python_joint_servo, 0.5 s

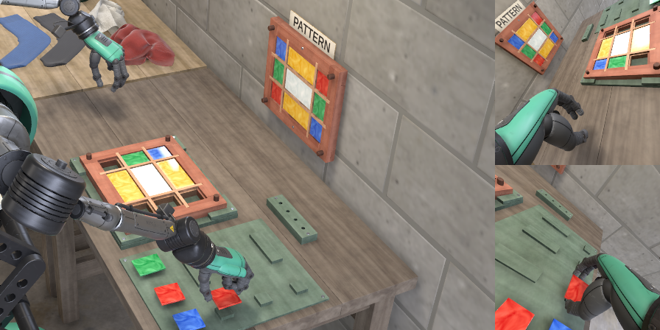R joints 4 102 -37 115 43 -20 59, 411 -428 45, 2 0 -100, 100 -1 2, 46, tips 15 17 124, 24 77 125, 6 77 125, -10 40 60, -21 40 54. L joints 24 80 -29 108 95 -51 -30, 453 322 116, 0 0 -100, -70 71 0, 26, tips 15 -26 125, 24 -67 126, 7 -67 125, -10 -40 66, -22 -39 59. Torso joints 289. Base. Camera -173 -1449 1159, 43 71 -57, 88 -48 7
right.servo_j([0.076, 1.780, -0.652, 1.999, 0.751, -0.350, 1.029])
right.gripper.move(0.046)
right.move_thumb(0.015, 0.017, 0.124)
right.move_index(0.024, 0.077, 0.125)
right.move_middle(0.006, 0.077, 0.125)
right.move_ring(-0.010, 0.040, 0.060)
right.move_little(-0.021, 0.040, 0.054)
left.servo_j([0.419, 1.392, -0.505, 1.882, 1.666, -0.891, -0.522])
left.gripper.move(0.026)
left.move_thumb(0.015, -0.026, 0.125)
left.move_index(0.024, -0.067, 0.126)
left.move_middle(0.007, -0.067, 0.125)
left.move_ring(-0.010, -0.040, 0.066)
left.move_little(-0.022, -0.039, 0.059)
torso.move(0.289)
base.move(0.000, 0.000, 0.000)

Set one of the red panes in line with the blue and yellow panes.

right.servo_j([0.078, 1.551, -0.435, 2.101, 0.886, -0.615, 0.911])
right.gripper.move(0.032)
right.move_thumb(0.016, 0.019, 0.125)
right.move_index(0.024, 0.076, 0.125)
right.move_middle(0.006, 0.075, 0.125)
right.move_ring(-0.011, 0.041, 0.061)
right.move_little(-0.021, 0.040, 0.055)
left.servo_j([0.418, 1.393, -0.505, 1.882, 1.667, -0.890, -0.522])
left.move_thumb(0.014, -0.026, 0.125)
left.move_index(0.024, -0.068, 0.126)
left.move_ring(-0.010, -0.041, 0.065)
left.move_little(-0.022, -0.040, 0.059)
